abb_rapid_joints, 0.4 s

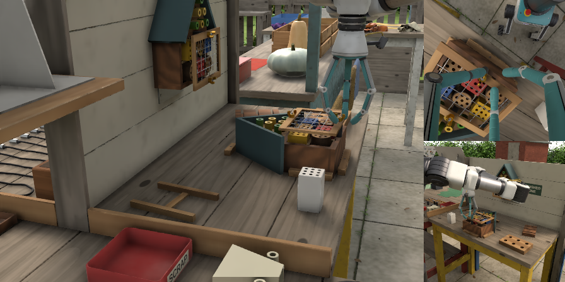R joints 52 65 -53 131 -101 101 170, 327 -227 976, 0 0 -100, 35 94 0, 32, tips 0 -23 200, 19 11 200, -19 11 200. Torso joints 420. Base. Camera 738 821 1310, -9 -94 -34, -99 10 -2
MoveAbsJ [51.7,65.4,-52.7,131.4,-101.2,100.9,170.3], vmax, fine, tool0;
g_MoveTo 32.3;
Set_thumb [0.0,-22.9,199.7];
Set_index [19.3,11.3,199.6];
Set_middle [-19.3,11.3,199.5];
Set_torso [419.9];
Set_base [0.0,0.0,0.0];

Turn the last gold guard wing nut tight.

MoveAbsJ [52.6,69.0,-53.1,130.8,-99.4,99.0,125.0], vmax, fine, tool0;
g_MoveTo 29.4;
Set_thumb [0.0,-18.0,197.8];
Set_middle [-19.2,11.3,199.6];
Set_base [0.0,0.2,0.0];
